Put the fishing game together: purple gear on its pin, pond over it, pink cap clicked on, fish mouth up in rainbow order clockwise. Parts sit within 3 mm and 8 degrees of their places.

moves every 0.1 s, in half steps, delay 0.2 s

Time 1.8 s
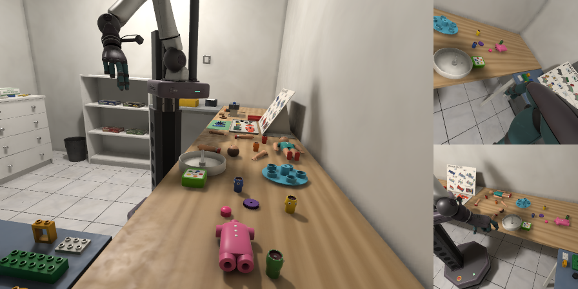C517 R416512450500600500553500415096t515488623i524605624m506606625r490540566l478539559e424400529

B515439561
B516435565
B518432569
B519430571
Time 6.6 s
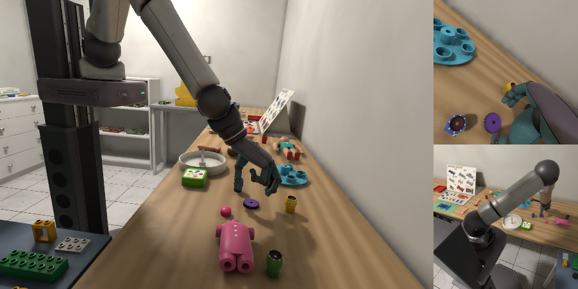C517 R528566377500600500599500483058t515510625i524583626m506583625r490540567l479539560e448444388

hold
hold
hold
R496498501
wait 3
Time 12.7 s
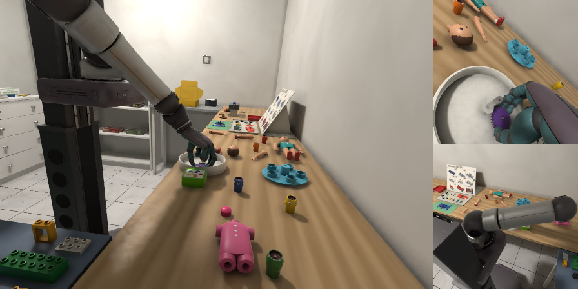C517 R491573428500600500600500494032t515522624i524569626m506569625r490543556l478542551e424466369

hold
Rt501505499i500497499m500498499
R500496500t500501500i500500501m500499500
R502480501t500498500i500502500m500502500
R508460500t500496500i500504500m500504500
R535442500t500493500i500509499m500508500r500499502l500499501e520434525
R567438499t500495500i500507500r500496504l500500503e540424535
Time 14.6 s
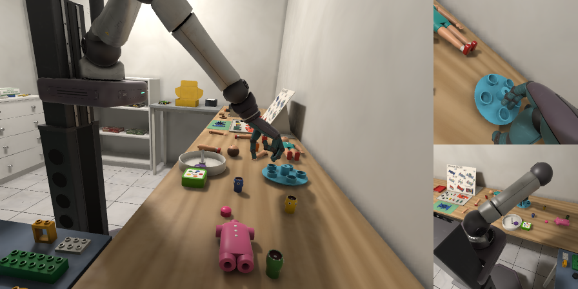C517 R550561425499600500600501494047t515516625i523578626m506578625r490540566l479539560e463451397

R544498498
R519498499
hold
hold
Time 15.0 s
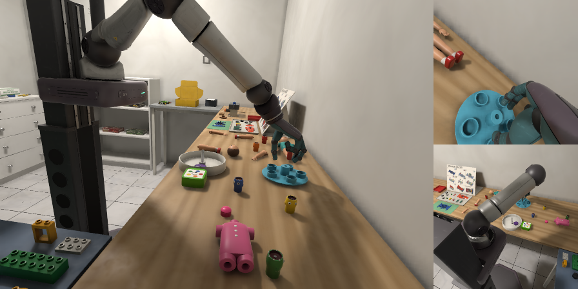C517 R563561424500600500600500494047t515516625i523578626m506578625r490540566l479539560e467456400

hold
R500518500t500505500i500494500m500495500
R504534499
R504548501t500505500i500494500m500495500
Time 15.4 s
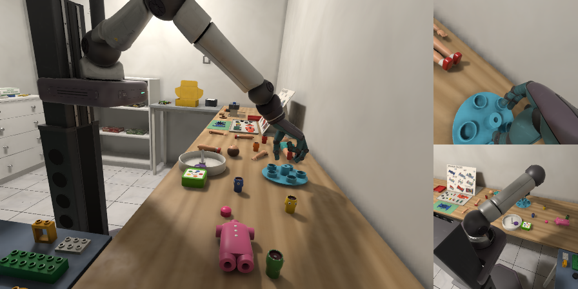C517 R563562424500600500600500494042t515518625i523575626m506575625r490540566l479539560e468457400

R502544501t500505500i500494500m500495500
R498530501t500505500i500494500m500495500
Rt500505500i500494500m500495500
Rt500505500i500494500m500495500
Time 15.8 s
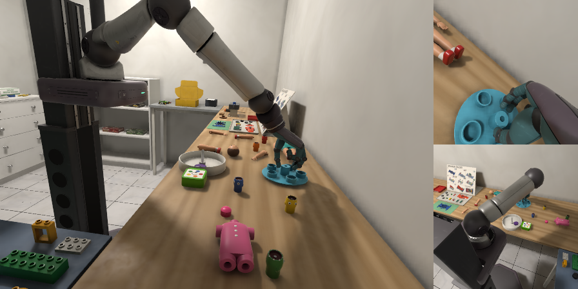C517 R564569424500600500600500494029t515524625i523567626m506569625r490540566l479539560e470462401

Rt500502500i500494500m500495500
Rt500500499i500499499m500495500
Rm500498500
Rt501512497i500493498m500498498r500500499l500500499
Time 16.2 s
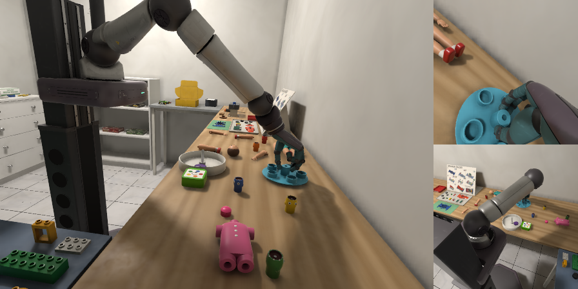C517 R564569424500600500600500494025t515524625i524564626m506564626r490540566l479539560e470462401

R498496499t501521495i499489497m500495497r500500497l501500497
R494478500m500494497
R485456502m500493498r500500497l501501497
R456438508i498489497r500500497
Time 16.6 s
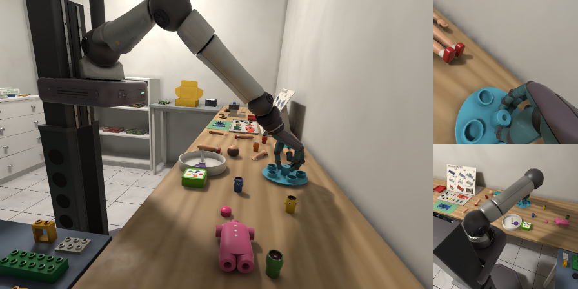C517 R564569424500600500600500494022t515527624i524564626m506564625r490540563l479539557e470461401

R425432514500498500500r500500497l500500498
R394440519500496500500t503518495m500492497r500500497l500500498e441414481
R375454520500494500500t503521494i498488496m500491496l500500498e431426472
R364468523t504523493i498487496m499490496r500501497l500501498e423444459
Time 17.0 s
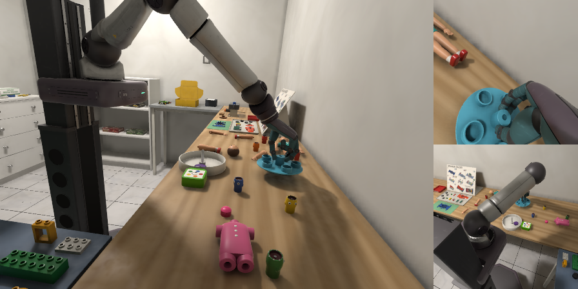C517 R551557426500600500600500495022t515526624i524564626m506564625r490540559l479540554e463449399

R360474522499496502500t503524493i497486496l500501498e421458456
R360478523501496502500e418468453
R362478524499494502500m500490496r499501499l500501499e419472457
R360478523502494501500e416476461
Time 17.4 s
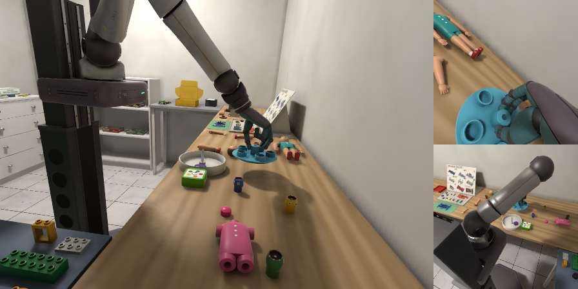C517 R531553430500600500600500497022t515527624i524564626m505564625r491541557l479541552e450441392

R362478524500494500500e416476465
R364482523i498485495r500502499e417480469
R372486523499494502500e424488474
R394496519e441500474
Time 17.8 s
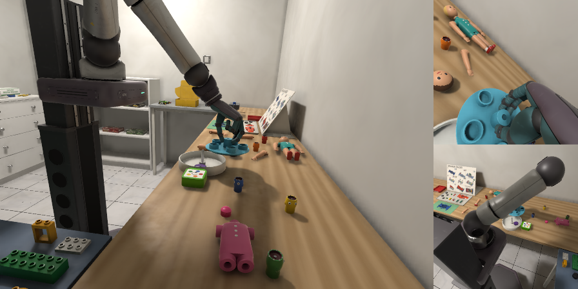C517 R508549434501600500600499500022t515527624i524564626m506563625r490542556l478542551e435437385

R423506515e459510476
R456508508e480512484
R480506505e492506493
Re497500497
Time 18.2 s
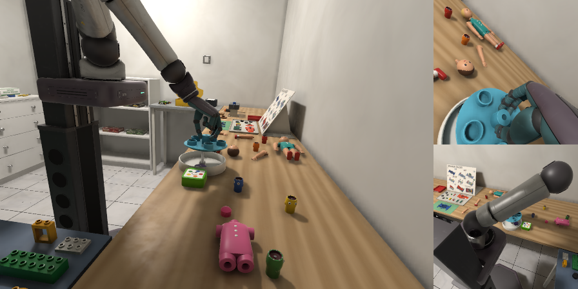C517 R493550436500600500600500502022t515527624i524564626m506563625r490543556l478542551e427438381

hold
hold
hold
R496504501505500497500
R496510501507502496500
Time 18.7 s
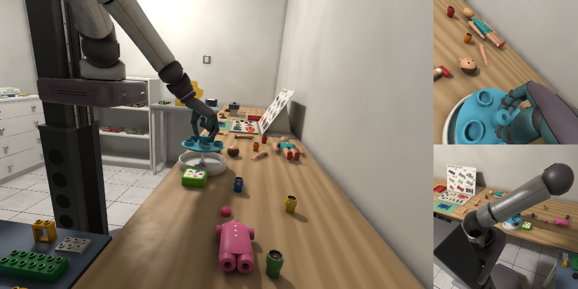C517 R492550436500600500600500502022t515527624i524564626m506563625r490543556l478542551e426439380

R494518498507502496500
R496524499
R498534499
R499544502
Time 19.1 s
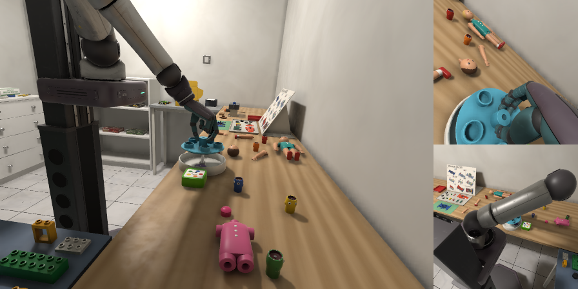C517 R492553436502600503600498501022t515527624i524564626m506563625r490543556l478542551e424444377

R499550502t504524493l500500499
R498552501
R498546501
R498538501
